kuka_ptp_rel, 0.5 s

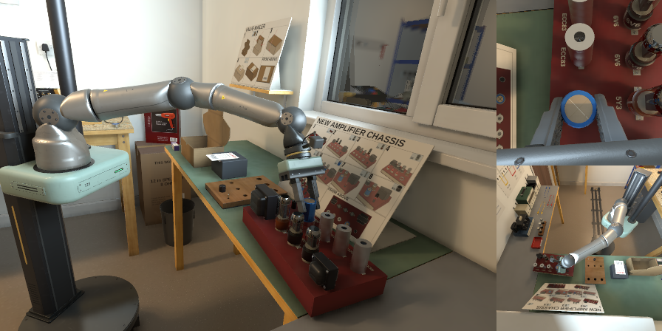R joints -29 76 -66 51 46 56 37, 810 -4 96, 34 -37 -87, -73 -68 0, 33. Torso joints 481. Base. Camera 818 -646 411, -24 91 -33, 96 28 6

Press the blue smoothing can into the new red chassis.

PTP_REL {A1 0.00, A2 0.40, A3 0.26, A4 0.10, A5 0.05, A6 -0.47, A7 0.12}
GRIP(0.0)
